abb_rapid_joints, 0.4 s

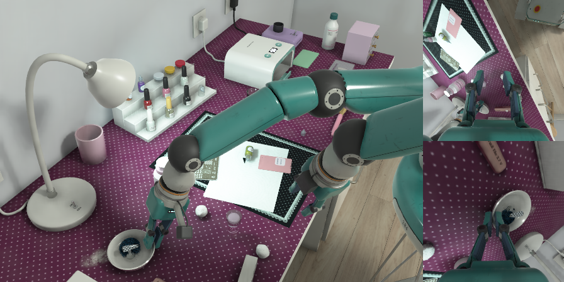R joints 0 76 37 -21 47 87, 756 -176 32, 37 6 -93, 91 16 37, 6. L joints -33 44 102 -1 30 43, 453 -114 146, 7 -37 -93, -16 91 -38, 40. Torso joints 507. Camera 780 390 777, -20 -74 -65, -97 25 1
T_ROB_R: MoveAbsJ [0.3,75.6,36.9,-20.6,46.9,87.4], vmax, fine, tool0;
T_ROB_R: g_MoveTo 5.6;
T_ROB_L: MoveAbsJ [-32.6,43.6,101.9,-1.0,30.3,42.8], vmax, fine, tool0;
T_ROB_L: g_MoveTo 39.7;
Set_torso [507.2];

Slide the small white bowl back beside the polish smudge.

T_ROB_R: MoveAbsJ [0.3,75.7,36.9,-20.6,46.9,87.4], vmax, fine, tool0;
T_ROB_R: g_MoveTo 21.0;
